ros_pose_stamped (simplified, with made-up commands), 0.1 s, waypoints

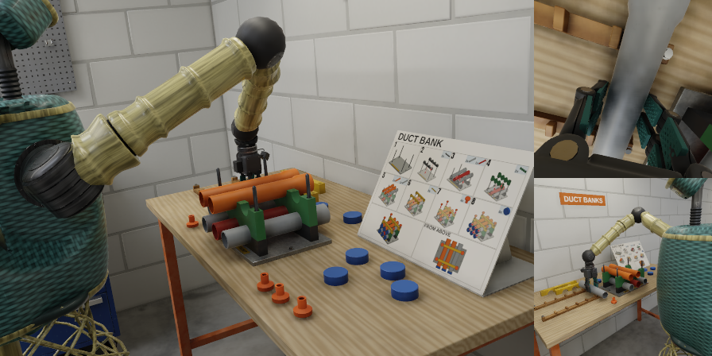R 697 13 44, -1 0 -100, -21 -98 1, 53. Base. Camera -203 -1313 526, 57 78 -25, 79 -61 -10
pose: {position: {x: 0.6975, y: 0.0134, z: 0.0442}, orientation: {x: 0.994, y: -0.106, z: -0.002, w: 0.003}}
gripper: {position: 0.0534}
base: {forward: 0.0000, left: 0.0000, turn_left: 0.000}

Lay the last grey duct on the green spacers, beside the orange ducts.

pose: {position: {x: 0.6973, y: 0.0135, z: 0.0453}, orientation: {x: 0.994, y: -0.109, z: 0.003, w: 0.001}}
base: {forward: 0.0002, left: 0.0000, turn_left: 0.001}
